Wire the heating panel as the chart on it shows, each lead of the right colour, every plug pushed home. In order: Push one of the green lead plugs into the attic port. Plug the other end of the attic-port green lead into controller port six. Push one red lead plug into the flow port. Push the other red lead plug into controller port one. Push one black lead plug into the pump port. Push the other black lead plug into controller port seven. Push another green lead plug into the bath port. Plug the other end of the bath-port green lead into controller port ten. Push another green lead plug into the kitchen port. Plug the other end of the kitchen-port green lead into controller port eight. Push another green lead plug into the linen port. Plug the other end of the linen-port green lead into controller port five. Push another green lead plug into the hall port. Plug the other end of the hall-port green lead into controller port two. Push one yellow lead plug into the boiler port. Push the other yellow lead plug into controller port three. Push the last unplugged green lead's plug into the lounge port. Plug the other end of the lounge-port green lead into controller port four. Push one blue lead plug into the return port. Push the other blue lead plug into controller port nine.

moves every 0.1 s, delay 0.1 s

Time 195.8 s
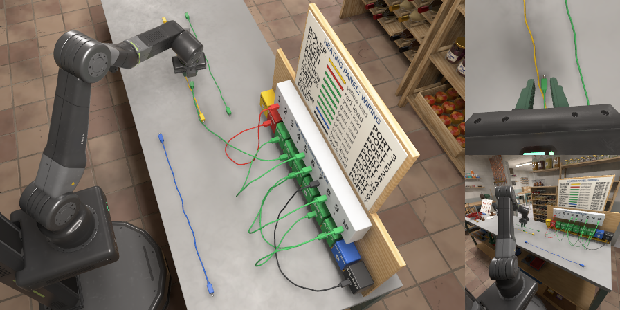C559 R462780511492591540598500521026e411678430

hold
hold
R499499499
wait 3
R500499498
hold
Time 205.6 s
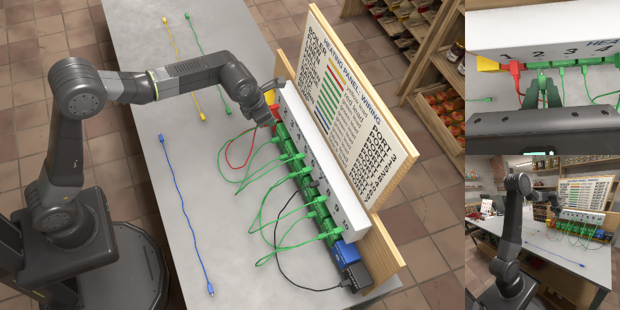C559 R529741428543589515533500406013e418665395

hold
hold
R504499501
R509499503500501500500
R510499503
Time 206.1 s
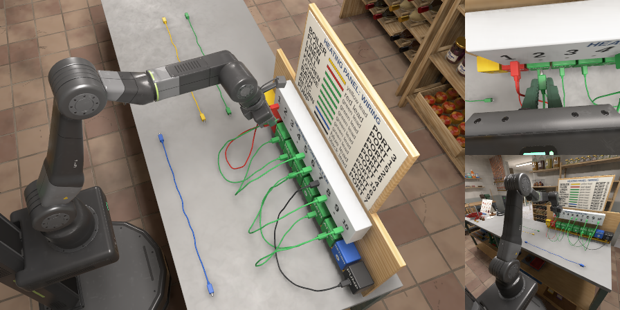C559 R531741429543589515533500406013e420666396

R507499503500500500500
R505499502
R505499501
R506498502
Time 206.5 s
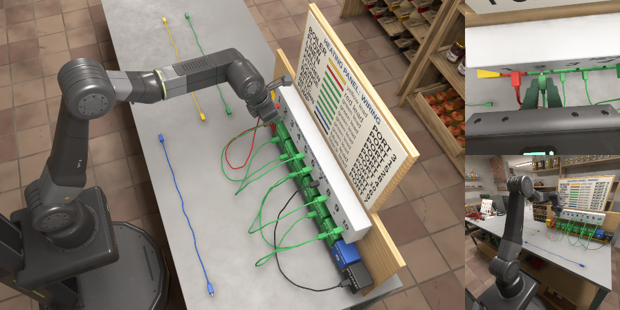C559 R534741430542590515533500406013e423668397

R507499502501500498500
R508499503
R509499503501500497500
R509499503
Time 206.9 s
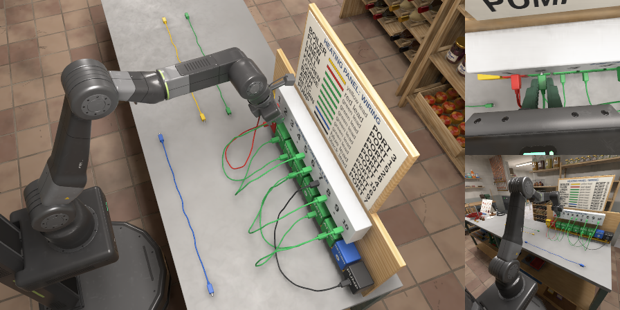C559 R535741430542590515533500406013e424669397

hold
hold
R503499500501500498500
R500499499500500499513
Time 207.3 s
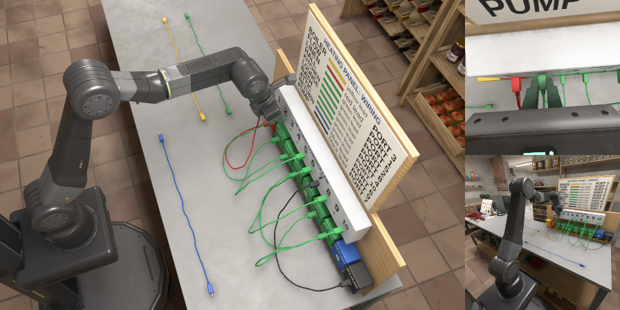C559 R535741430542590515533500406013e424669397

hold
hold
hold
R498498499
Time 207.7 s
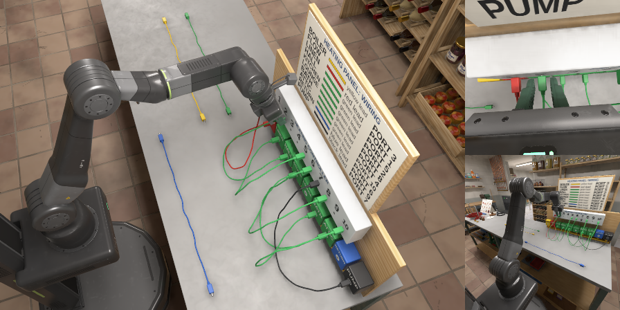C559 R536741430542590515533500406026e424669397

R494492498
R490486497
R481478494
R472474492500502500500
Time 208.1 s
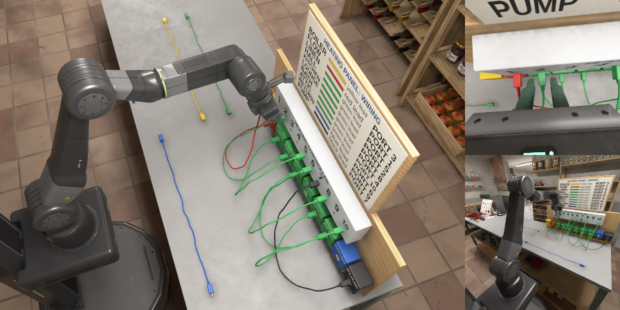C559 R532736429542589515533500406026e419666395

R459482496501508499500
R449496502501514498500
R445508507500519498500
R447515510500521498500
